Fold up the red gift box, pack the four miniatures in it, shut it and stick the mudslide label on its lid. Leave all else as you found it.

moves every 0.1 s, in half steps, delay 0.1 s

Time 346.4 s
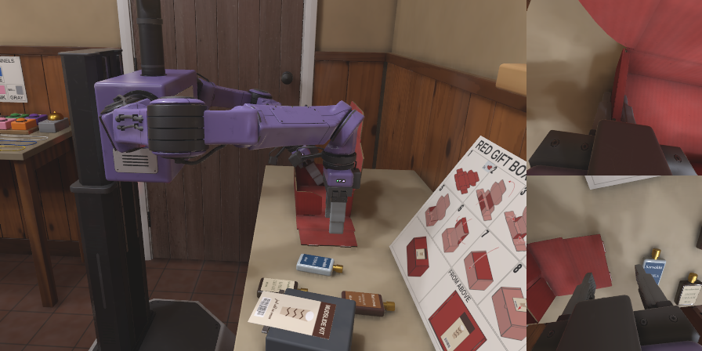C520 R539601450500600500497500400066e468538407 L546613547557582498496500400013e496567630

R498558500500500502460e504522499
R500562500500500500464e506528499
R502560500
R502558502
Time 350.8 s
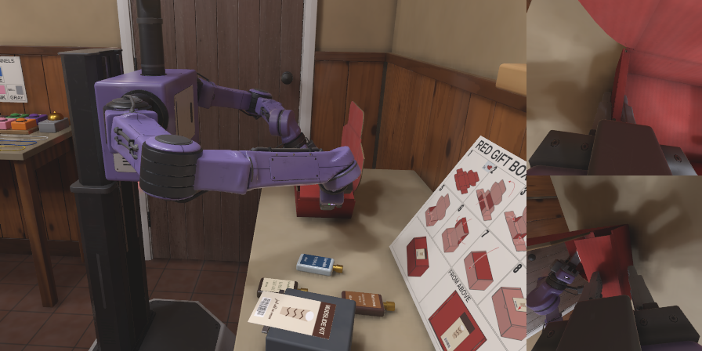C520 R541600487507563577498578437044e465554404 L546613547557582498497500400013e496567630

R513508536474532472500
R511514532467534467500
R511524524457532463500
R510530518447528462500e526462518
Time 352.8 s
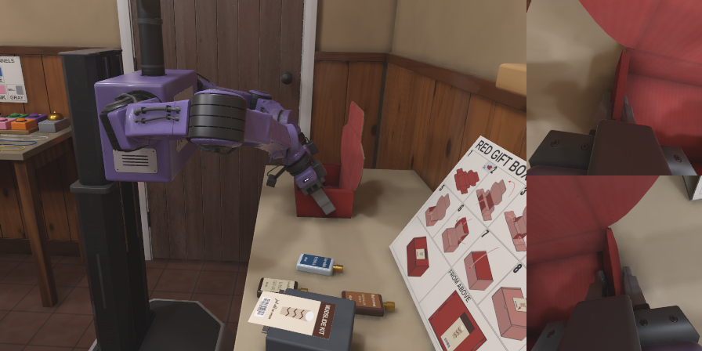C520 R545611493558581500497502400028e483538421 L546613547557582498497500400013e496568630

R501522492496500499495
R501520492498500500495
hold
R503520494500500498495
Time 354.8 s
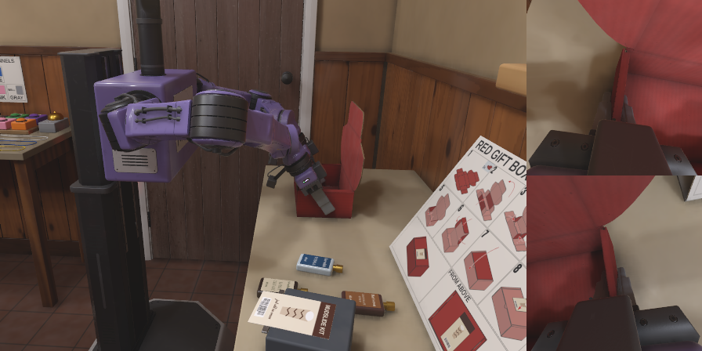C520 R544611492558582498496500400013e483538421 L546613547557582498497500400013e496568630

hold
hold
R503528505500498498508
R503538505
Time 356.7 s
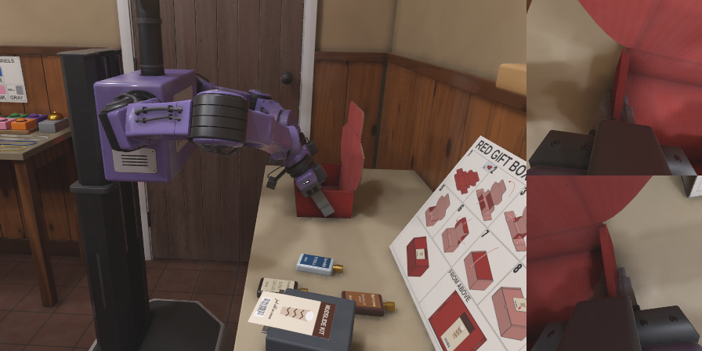C520 R544613492556583498496500400014e483538421 L546613547557582498497500400013e496568630

hold
hold
hold
hold
hold
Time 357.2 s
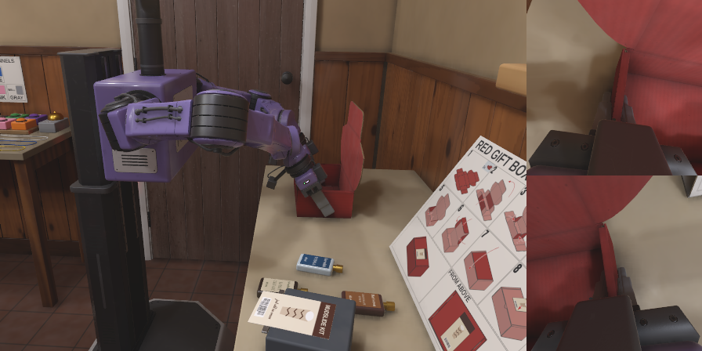C520 R544613492556583498497500400014e483538421 L546613547557582498497500400013e496568630

hold
hold
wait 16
R506534501499500492540 L506526499499500496521
R506536501499500492540 L506532499
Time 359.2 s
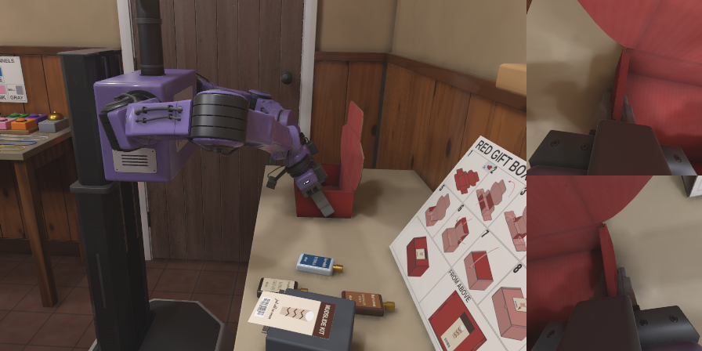C520 R544613492556583498497500400014e483538421 L546613547557582498497500400013e496568630

R506538501499500494533 L506534499
R504532501499500494500 L504528501501500496500
R500502500499500494500 L498498502500500498500
R494466499498500498500e487486490 L491460503502498500500e504482503
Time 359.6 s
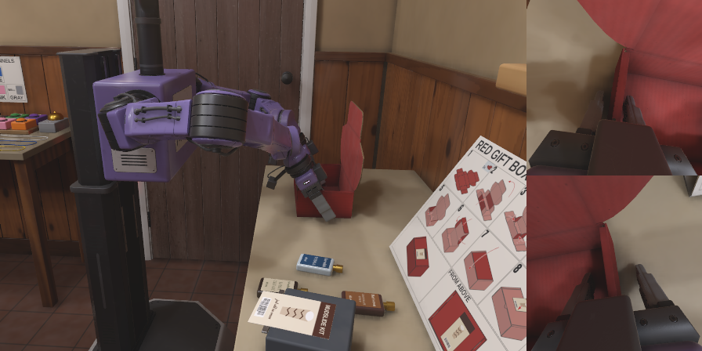C520 R544613492555583499497500400069e483538421 L546613547556583497497499400034e496568630

R486424498498500512500e481462491 L483416506502498516500e512456498
R477386493500500530500e475442492 L474376508501500533500e516430498
R468378469501502549500e467438489 L464360523496508540500e500422516
R468394441503506561500e464452483 L461366543488514539500e477432543
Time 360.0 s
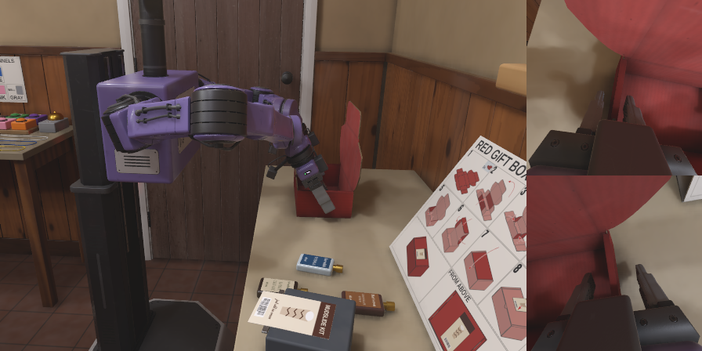C520 R543605492550587498497499400069e481534420 L544604547550587499498500400034e497563630

R474426403506508566500e458476470 L463380569480524527500e442456578
R476452373507512564500e455496461 L466392590473530516500e412476600
R474474351508514556500e449510452 L465396602469534507500e391488607
R471484340506518543500e439516446 L464400608467536503500
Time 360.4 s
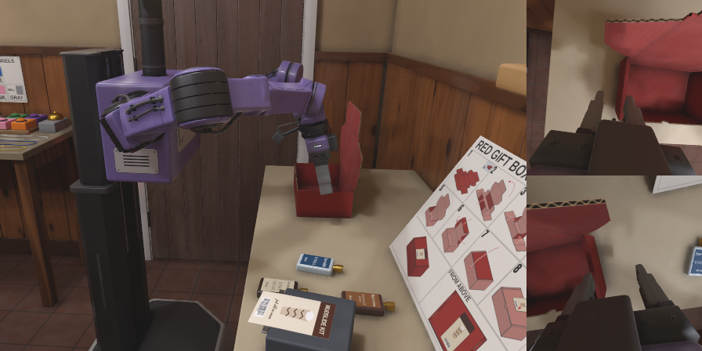C520 R538591479519598498493499400069e474529416 L539584556534593487488491401034e491554639

R468492335504520527500e428524441 L463400610467536503500
R466498333502524514500e416530439 L466406604469534504500e376472573
R464508337501524506500e410540440 L474428577475526502500
R466522347501524504500
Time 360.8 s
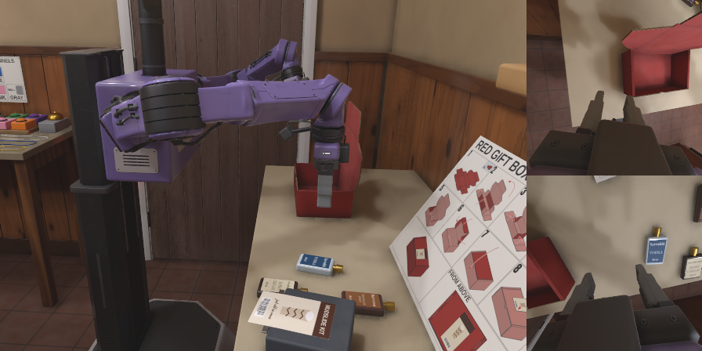C520 R533589450501600500481500402069e460533404 L533567575527589464468472409034e468550656

R474554387500518502500
R484582429
R493574469 L502500502
R496546489
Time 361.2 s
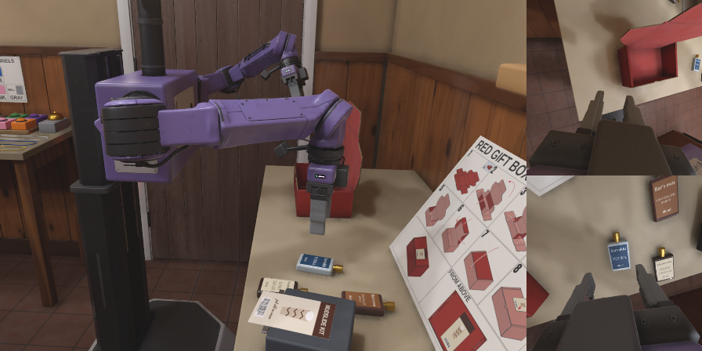C520 R529595433500600500472500404069e453538400 L531563578525587458464468412034e465550657

hold
R498506498
R498502498
hold
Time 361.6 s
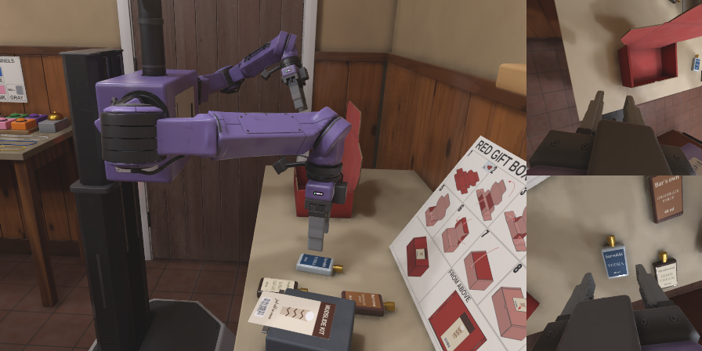C520 R529601432500600499472499404069e452540399 L531563579525587458464468412034e465550657

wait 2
R498498500 L498500500
hold
L498500500
R498500500
hold
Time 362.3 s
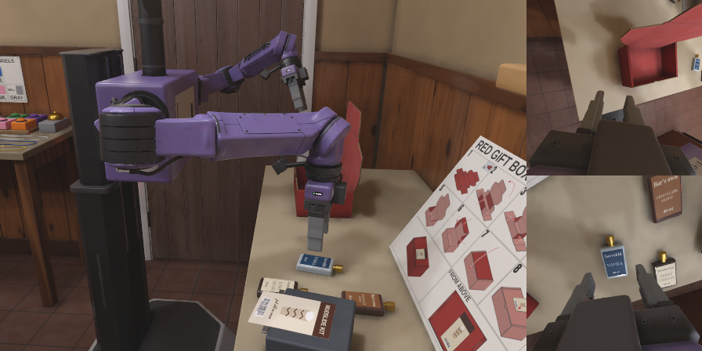C520 R528601432500600499472499404069e452540399 L531563579525587458464468412034e465550657

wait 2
R498534500
R498568500
R496590499
R498588500502498500500
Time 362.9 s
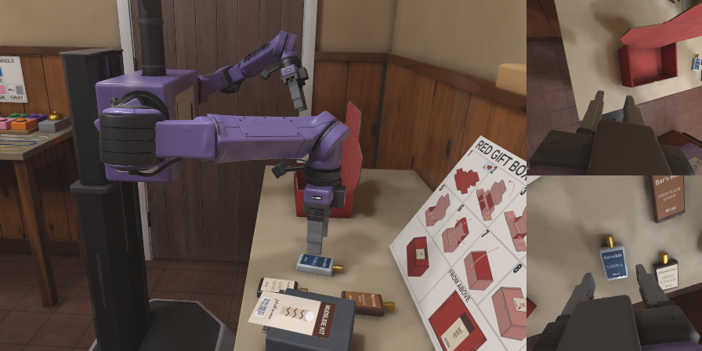C520 R528605432500600499472499404069e452541399 L531563579525587458464468412034e465550657

R498560500
hold
R500510500
hold
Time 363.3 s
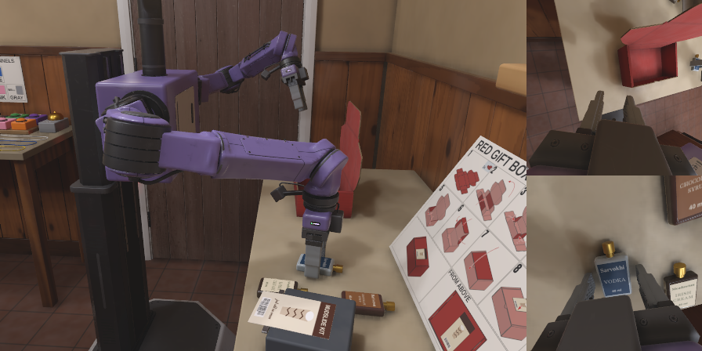C520 R528616432499600500472500404069e453543399 L531563579525587458464468412034e465550657

hold
R500500500500500500460
R500500500500500500460
R500500500500500500460
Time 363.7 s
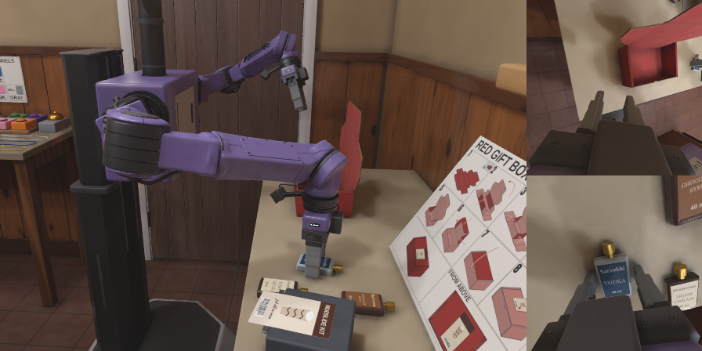C520 R528616432499600500473500404048e453543399 L531563579525587458464468412034e465550657

R500500500500500500490
R500492500500500500490e496508497
R500456500500500500490
R500412500
R502374502
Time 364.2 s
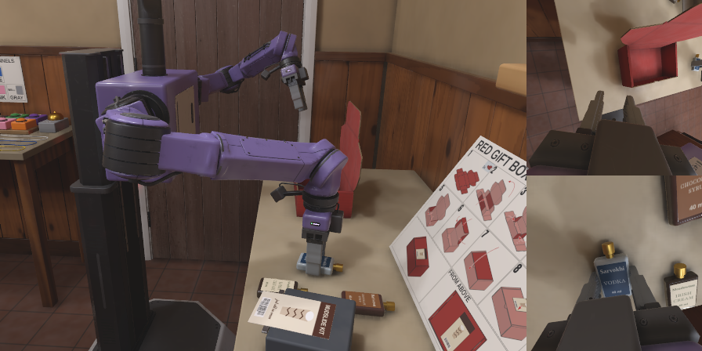C520 R528613432499600500473500404047e452543399 L531563579525587458464468412034e465550657

R502362512498498500500
R511382550498492500500
R521414592500486502500
R529450632500482502500e578452546
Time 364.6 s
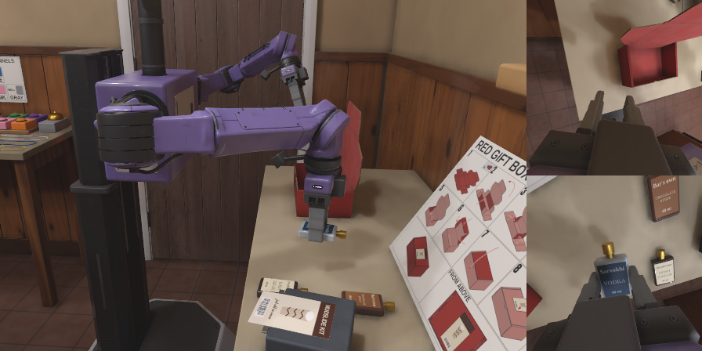C520 R529593435500600500474500403047e454536401 L531563579525587458464468412034e465550657

R534476653500478502500e590456558
R532490663500478500500e595464567
R528498664502480498500e592466574
R524500665502484498500e589470582
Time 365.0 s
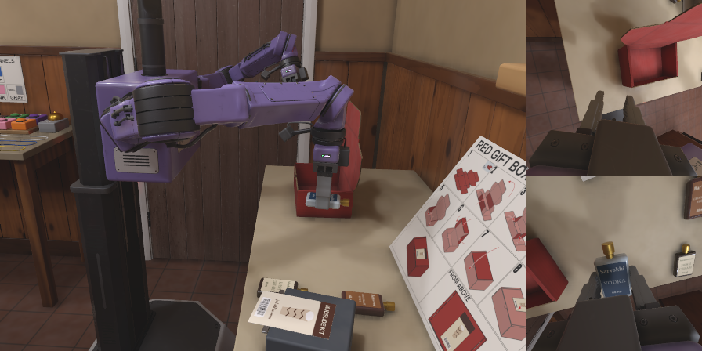C520 R534589458499600499485499401047e469530411 L531563579525587458464468412034e465550657

R518504666502488498500e586474590
R513504668e581476597
R510504667502494500500e576482602
R510504665502494498500e570484612
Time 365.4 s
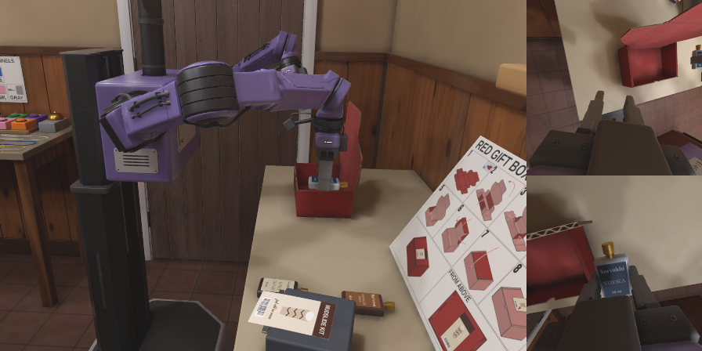C520 R537589481499600499491499400047e479526422 L531563579525587458464468412034e465550657

R510504665502494498500e565490619
R510504665502494498500e558496626
R510506663502494498500e551502631
R512518649e542512624
